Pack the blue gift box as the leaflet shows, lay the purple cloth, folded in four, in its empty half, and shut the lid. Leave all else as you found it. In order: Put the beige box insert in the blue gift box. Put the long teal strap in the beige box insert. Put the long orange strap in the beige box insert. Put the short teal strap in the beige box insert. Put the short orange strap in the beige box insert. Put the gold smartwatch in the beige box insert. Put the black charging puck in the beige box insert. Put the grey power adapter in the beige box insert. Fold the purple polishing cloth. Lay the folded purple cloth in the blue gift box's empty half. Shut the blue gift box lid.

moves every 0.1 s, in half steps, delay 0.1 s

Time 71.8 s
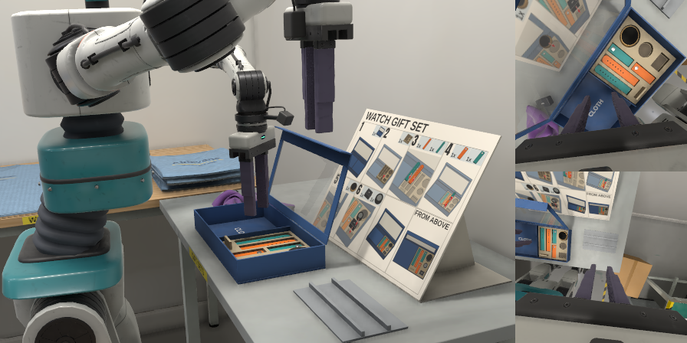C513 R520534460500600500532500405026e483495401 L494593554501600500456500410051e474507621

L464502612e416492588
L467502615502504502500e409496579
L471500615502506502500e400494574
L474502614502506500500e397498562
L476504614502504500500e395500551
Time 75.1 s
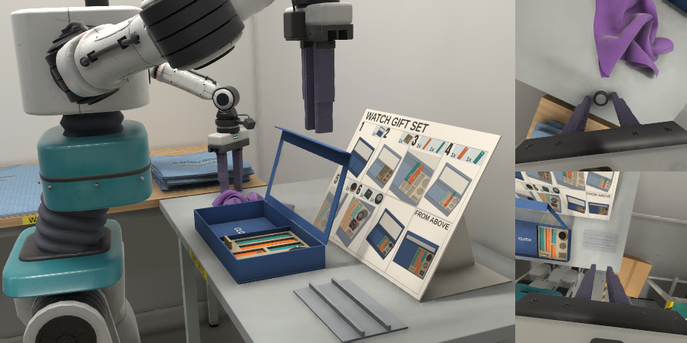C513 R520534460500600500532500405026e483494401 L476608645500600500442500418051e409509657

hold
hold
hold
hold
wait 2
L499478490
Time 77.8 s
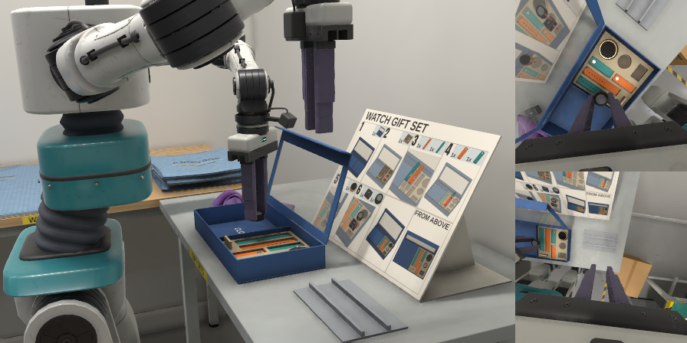C513 R520534460500600500532500405026e483494401 L494591536499600501454500411034e481507607

L533514399e520516404
L528520421498498498500e512510419
Re500498500 L521526446e507516444
L513528473
L505530493
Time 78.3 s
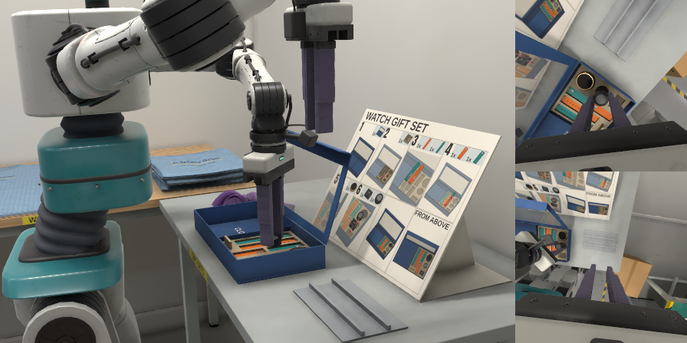C513 R520534460500600500532500405026e483494401 L502596510499600500456500410034e486512582

L502522500
hold
hold
R500500500
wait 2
L498504502
L496510501
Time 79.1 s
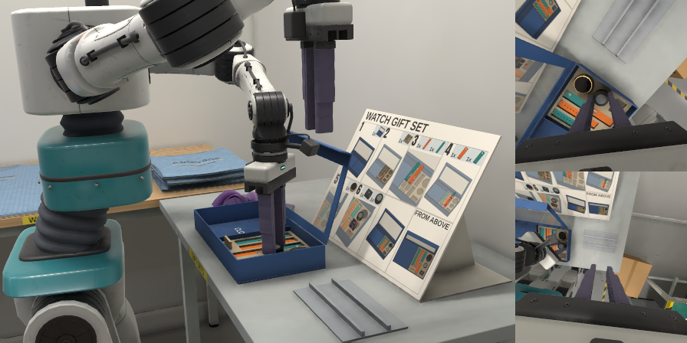C513 R520534460500600500532500405026e483494401 L503600510500600500456500410034e485514581

L498512500
L500510500
L500510500
L500510500
L500506500
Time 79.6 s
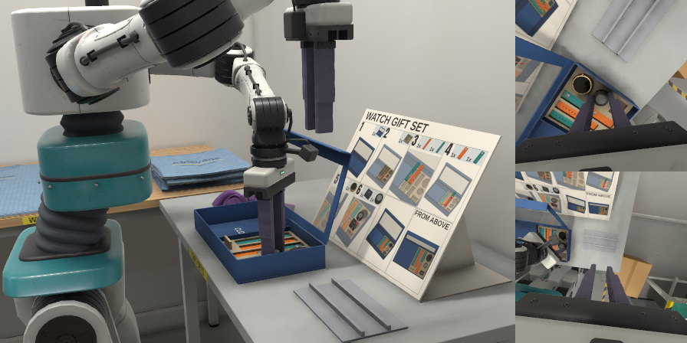C513 R520534460500600500532500405026e483494401 L502602510500600500456500410034e485516581

L500502500
hold
hold
L500500500500498500510
L500500500500498500505
L500500500500500500500
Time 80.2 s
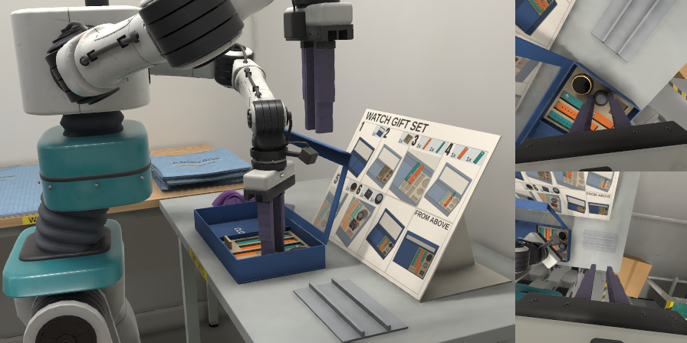C513 R520534460500600500532500405026e483494401 L502603510500600500457500410034e485516581

hold
hold
hold
hold
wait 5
L500490500
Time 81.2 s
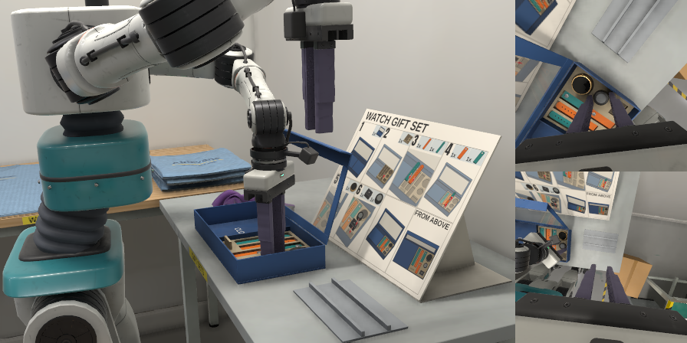C513 R520534460500600500532500405026e483494401 L502603510500600500457500410039e485516581

L500472500
L500458500
L500452500
L500462500
L500482500
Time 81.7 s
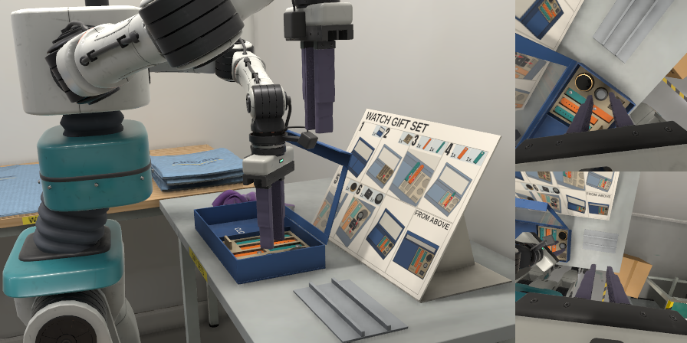C513 R520534460500600500532500405026e483494401 L502595510500600500457500410039e486512582

hold
hold
hold
L493496521498506498503
Re500500500 L486490545499510496500e495480552
L481486570497516494500
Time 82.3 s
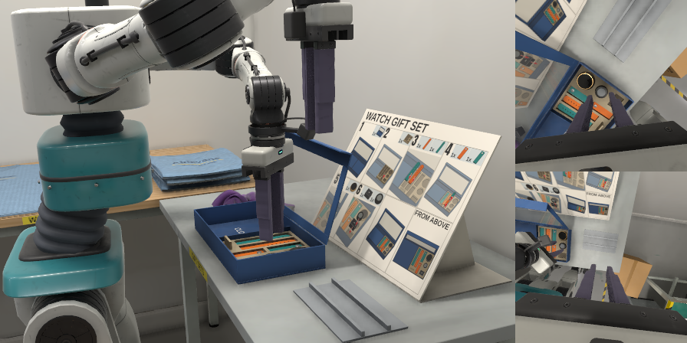C513 R520534460500600500532500405026e483494401 L502592512501600500455500411039e486511585

L475488588495522493500
L471490599495524493500
L469490605495524491500e453484619
L469490605495524491500e441482616
L471490605495524493500e425484617
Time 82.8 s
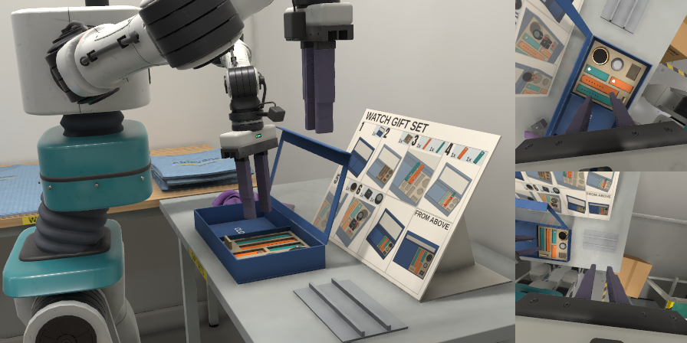C513 R520534460500600500532500405026e483494401 L496589534507600494440500420042e478505613

L471492605493526493500
L471492605493526493500
L474492608493526495500
L476494608493526495500
L482496607491528493500
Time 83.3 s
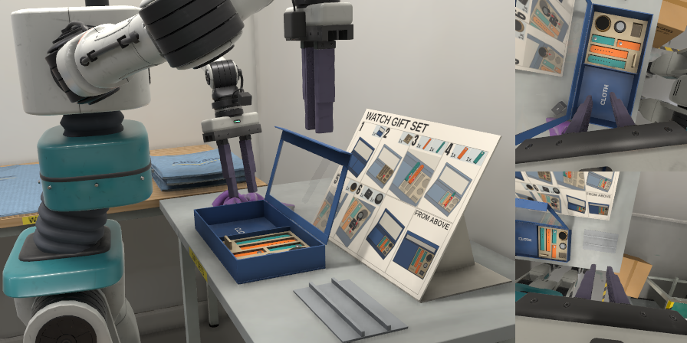C513 R520534460500600500532500405026e483494401 L487586566513598483421500439042e449504645

L490498608491530493500
L505502607491534495500
L523508602489542495500
L550518583484550496500
L573524558484554496500e566506490
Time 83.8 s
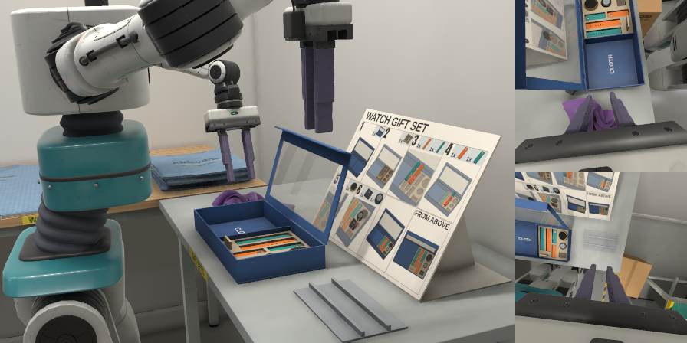C513 R520534460500600500532500405026e483494401 L487586595511594468406500467042e418507656

L588528519486556496500e606510475
L588530491488554498500e626522459
L568528472490542499500e604524457
L548522468492530499500
L534518474494520499500
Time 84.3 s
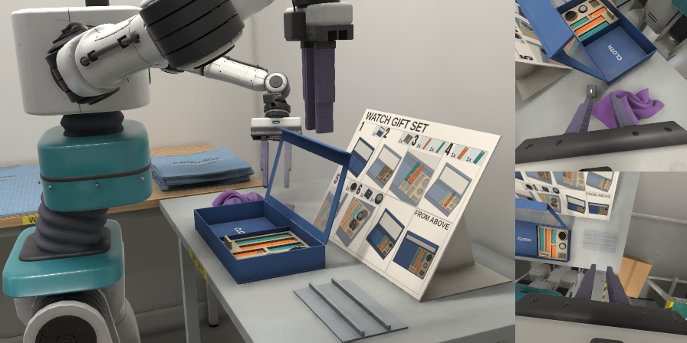C513 R520534460500600500532500405026e483494401 L506593600494588454401499512042e443512648

L525514481498514500500
L511506489500508500500
L502502496500502498500
L500500500
hold
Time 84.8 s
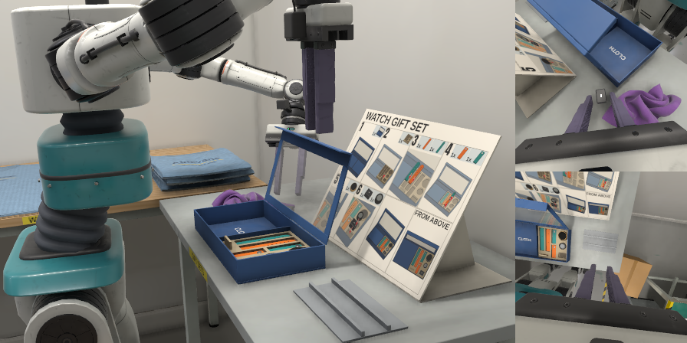C513 R520534460500600500532500405026e483494401 L513596595486586452404500527042e453515642

hold
L501520494
L500538488
L497538490
L499528492
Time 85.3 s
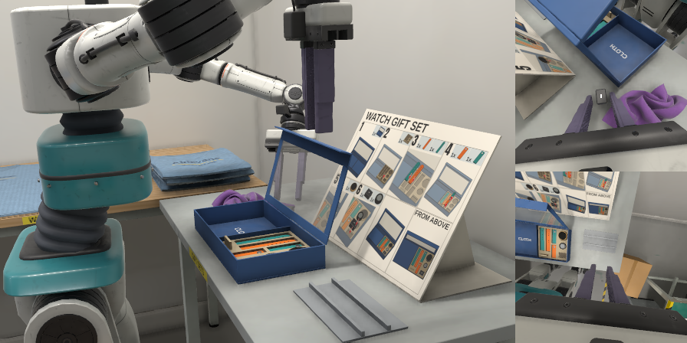C513 R520534460500600500532500405026e483494401 L513601594487587452404500527042e453517642

L499520494500498500500
L499516496
hold
hold
hold
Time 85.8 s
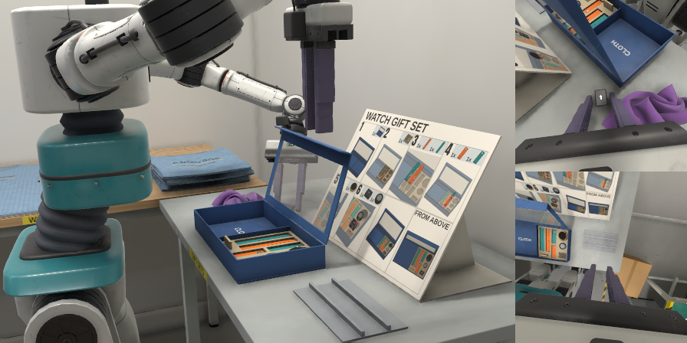C513 R520534460500600500532500405026e483494401 L513606592487586452404500526042e454520641

L500500500500500500474
hold
hold
hold
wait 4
L499478508500498500500e497482508
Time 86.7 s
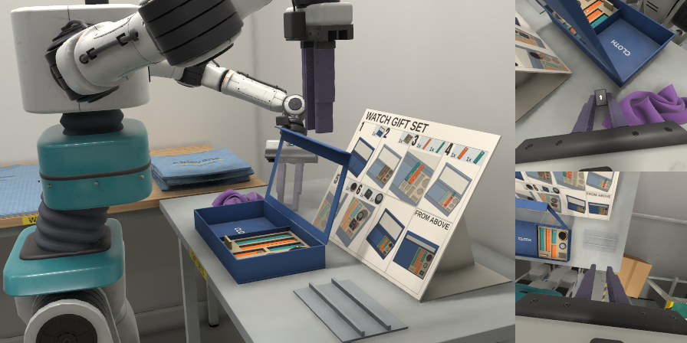C513 R520534460500600500532500405026e483494401 L513606592487587452404500526027e454520641

L497454522500496500500
L488442547500490500500
L472442565500482500500
L444446557500478500500
L419450532500478502500
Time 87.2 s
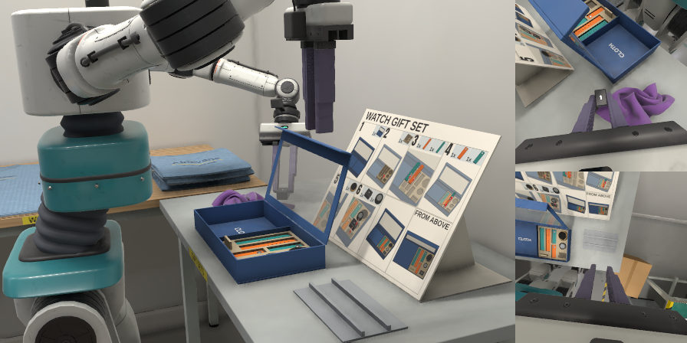C513 R520534460500600500532500405026e483494401 L510595602492587451402501518027e445513647

L408462490498478502500e393474537
L411476452498480502500
L429488421500480502500
L448496401500480502500
L468500389498482502500
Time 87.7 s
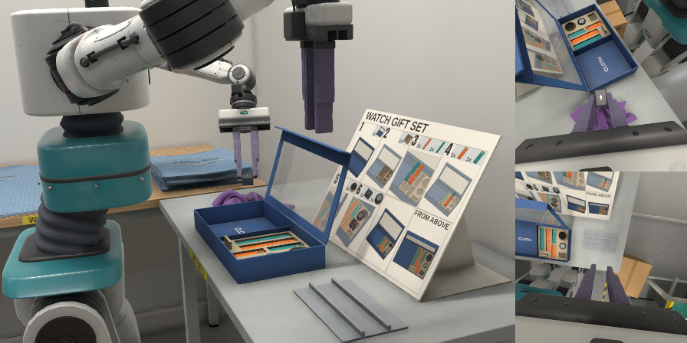C513 R520534460500600500532500405026e483494401 L488586596502587451400501496027e418508656

L482502385498484502500
L492504384498486500500e564496488
L501506383498486500500
L507506384498488500500
L509508384498490500500
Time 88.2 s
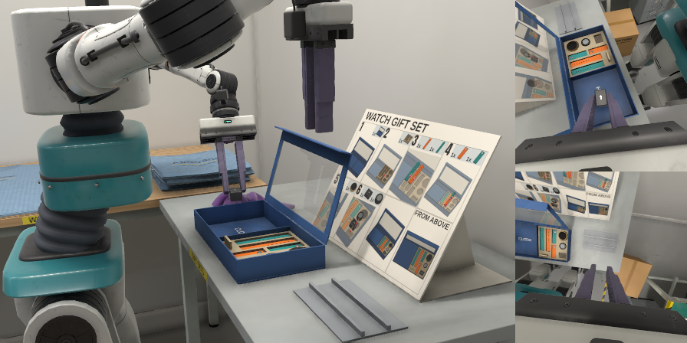C513 R520534460500600500532500405026e483494401 L483586564510587451402500481027e431508654

L513506385498490500500
L515506383500492500500
L517510385500492500500e608520415
L519510385498492500500
L518510389498492500500
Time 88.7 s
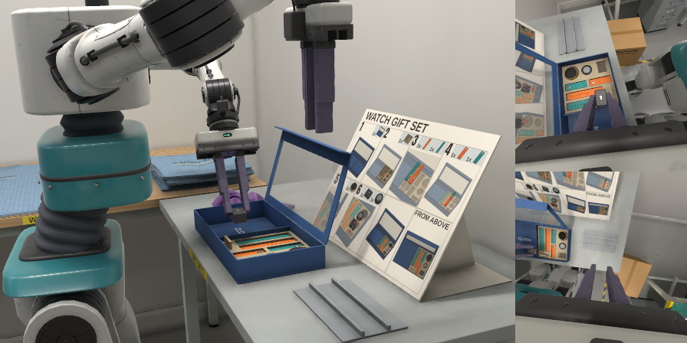C513 R520534460500600500532500405026e483494401 L485588535513587452403500474027e461513636

L519512398500492498500
L516518419500494498500
L511522443
L507528473
L505530493500498500500e501518490
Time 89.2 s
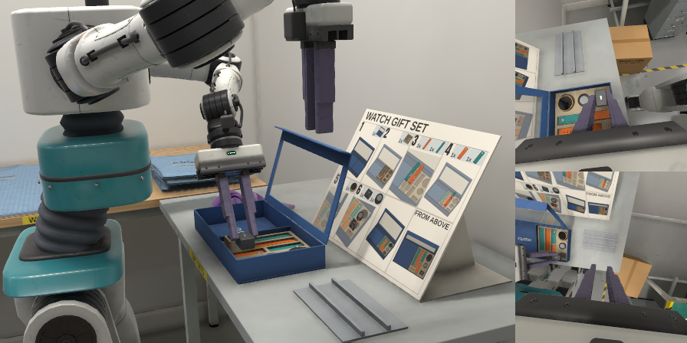C513 R520534460500600500532500405026e483494401 L489593507516587453405500468027e477521613

L502520500e500506498
hold
hold
hold
hold
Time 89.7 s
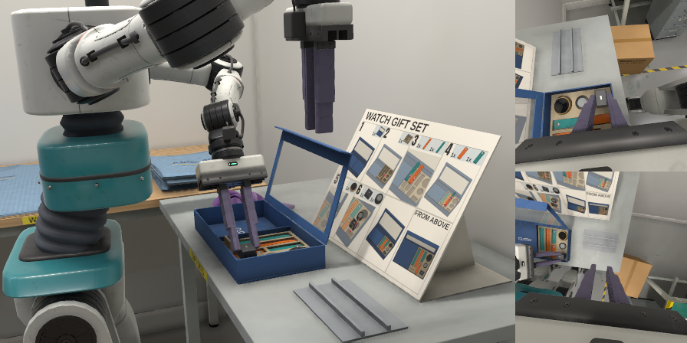C513 R520534460500600500532500405026e483494401 L490597506516587453406500467027e477523611

L500504500
L502510502
L500512502
L500512500
L500510500
L500510500
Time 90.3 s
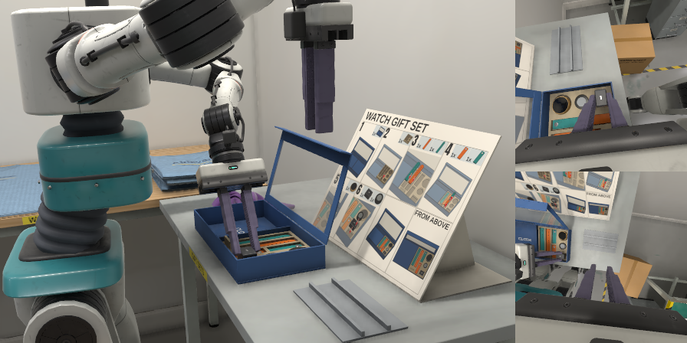C513 R520534460500600500532500405026e483494401 L490600506516587453406500467027e477525611

L500510500
L500510500
hold
hold
hold
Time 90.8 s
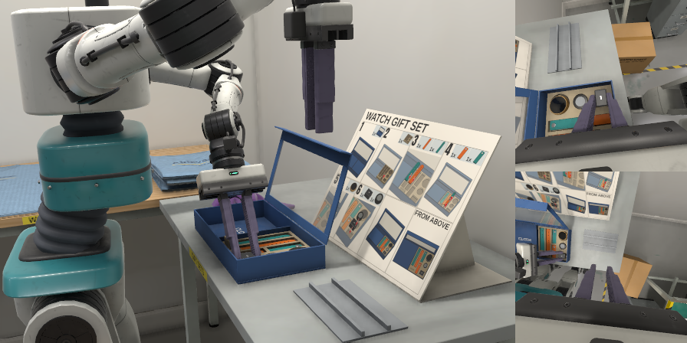C513 R520534460500600500532500405026e483494401 L490602506516587453406500467027e476526611

L500500500500500500510
L500500500500500500505
hold
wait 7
L500478500
L500456500
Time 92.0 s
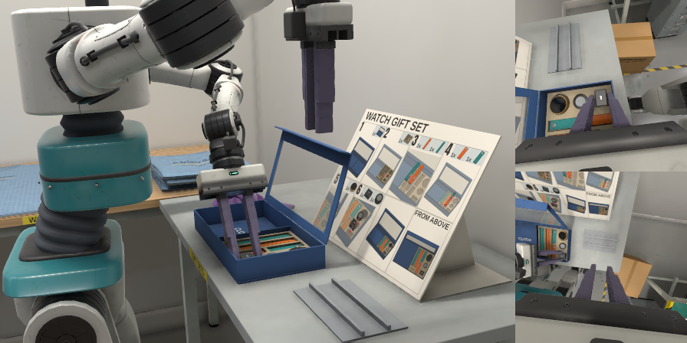C513 R520534460500600500532500405026e483494401 L490602506516587453406500467032e476526611

L500448500
L500448500
L500458500
L500470500
L500484500
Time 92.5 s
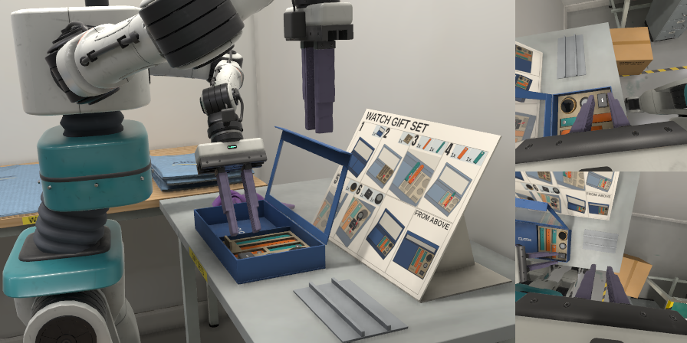C513 R520534460500600500532500405026e483494401 L490588506516587453406500467032e478519612

L500494500
hold
hold
B498500500
B490500500
B475500500
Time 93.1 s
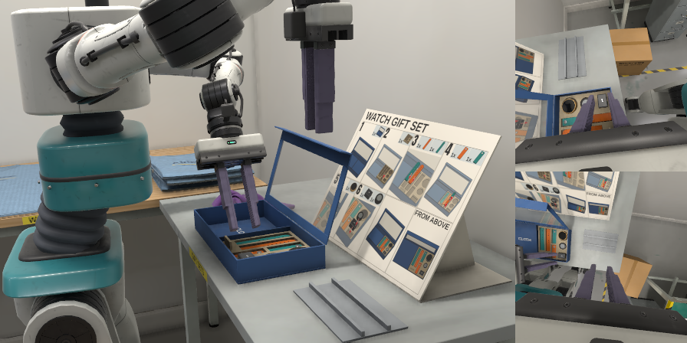C513 R520534460500600500532500405026e482494401 L490587506516587453406500467032e477518612

B461500500
B454500500
B455500500
B465500500
B482500500
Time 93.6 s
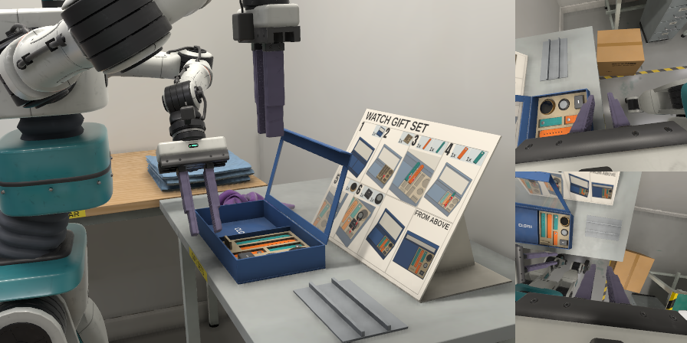C513 R502534456500600500532500405026e463494396 L472587502516587453406500467032e458518607

B496500503
B502500511
B502500521
B501500532
R500500502 B500500542
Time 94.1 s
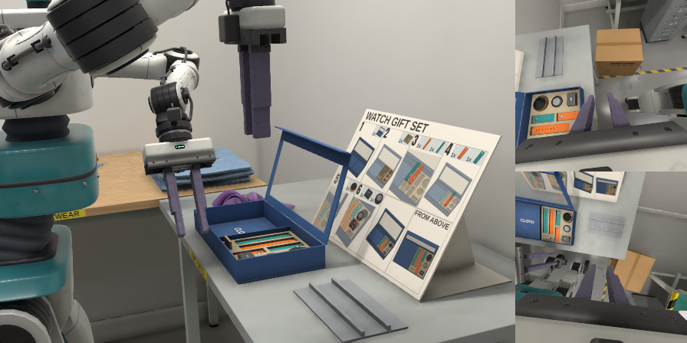C513 R497534457500600500534500406026e462494397 L466587502517587453406500465032e450518608

R502500502 L502500502 B499500551
B499500558
B500500565
R500500502 B500500570
B500500574
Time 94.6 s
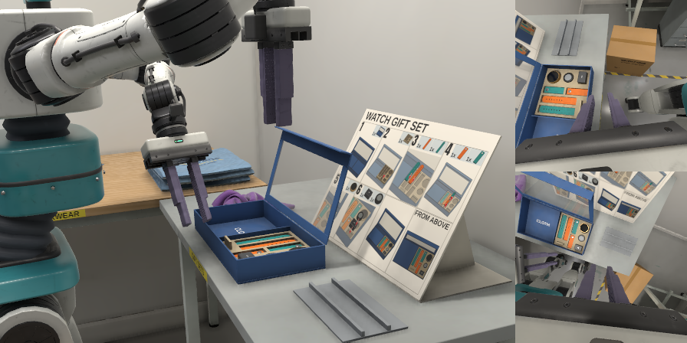C513 R506534482500600500554500416026e485494415 L466587519527587458416500446032e429518620

B500500576
B500500576
B500500575
B500500573
B500500570
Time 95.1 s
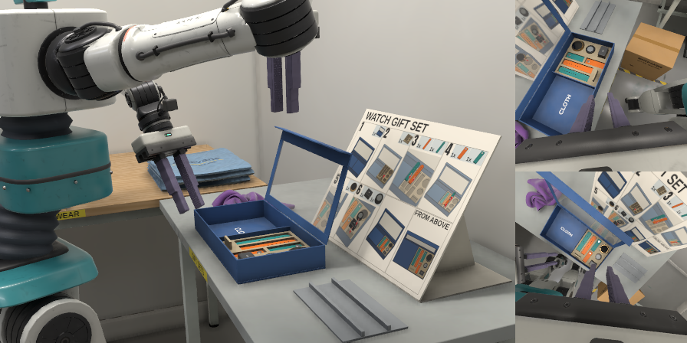C513 R510534518500600500576500435026e508494448 L461587542538587468435500424032e396518627

B500500565
B500500558
B500500550
B500500541
B500500531
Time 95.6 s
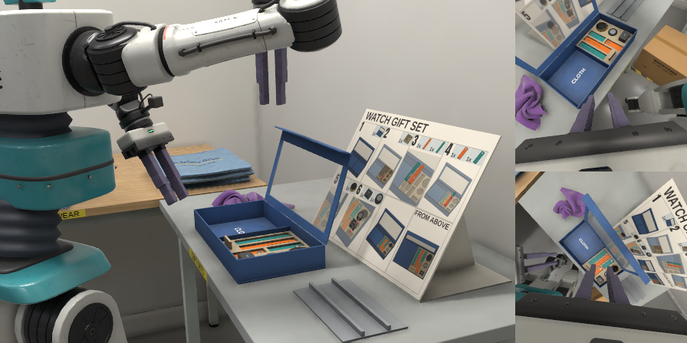C513 R505534548500600500589500455026e520494479 L451587559545587478456500410032e368518626

R500500498 B500500521
B500500510
R502500498 L500500498 B505500501
R502500498 B517500496
B533500493
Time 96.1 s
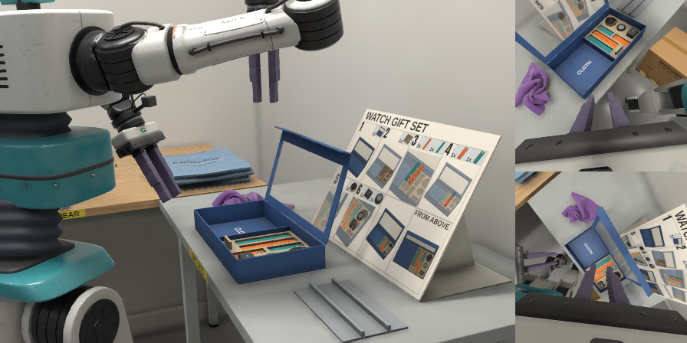C513 R502534556500600500592500461026e522494489 L448587564546587481462500408032e361518625

B545500490
B552500489
B551499489
B544499490
B532500492
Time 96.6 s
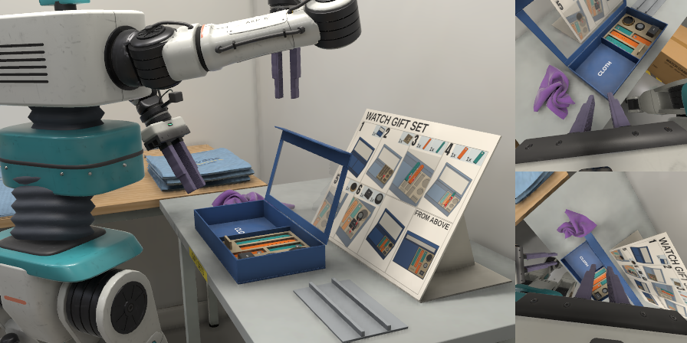C513 R516534573500600500591500458026e533494505 L461587583545587479458500409032e376518647

B517500496
L498498498
hold
hold
hold
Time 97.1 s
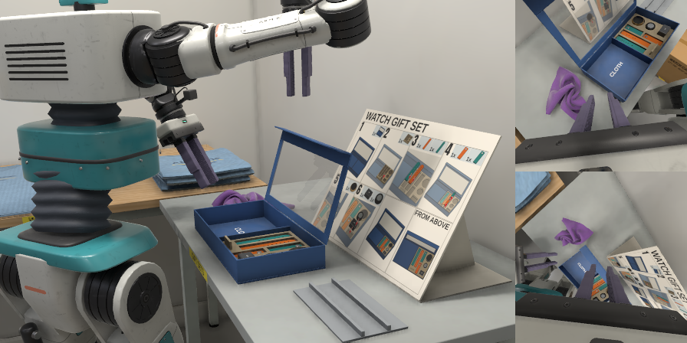C513 R521534579500600500590500456026e537494511 L467587589545587479457500410032e383518655

hold
hold
R502502502500500500507 L500500502500498500500
R508516515 L500502512501484506500
R516534530498498502500 L503506525502468512500
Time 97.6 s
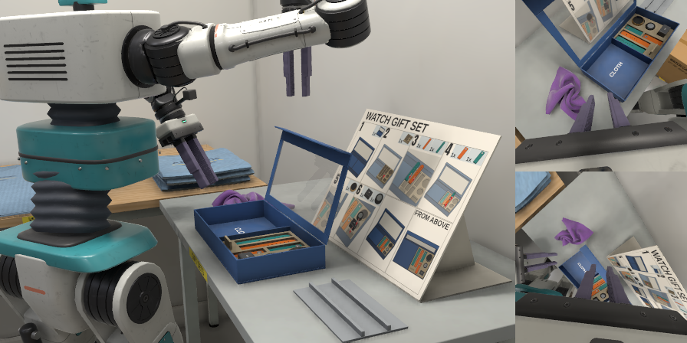C513 R521534579500600500590500456026e537494511 L467587589545587479458500409032e382518655

R526550546498496504500 L504508535504452519500
R531564556498494502500 L503510543503440523500
R526576562498494502500 L502512547501434526500
R519584561498492502500 L500512546496430528500e543496479
R505592555498490502500 L500510544493428527500e535498482
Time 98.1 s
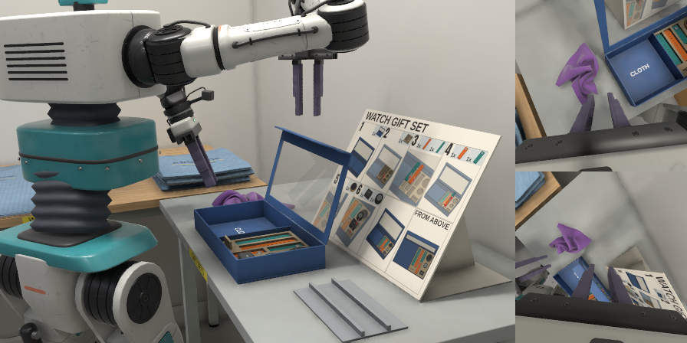C513 R527547590498600497591501459033e538497521 L467589598535594498498498400032e391517652

R488596547498488502500 L499510542489428527500e528504483
R475598537498486502500 L499512538485430524500e518510488
R466598530498484502500 L502510534486436518500
R463596524498484502500 L500512528488450515500
R462590517500484502500 L502518518489464509500
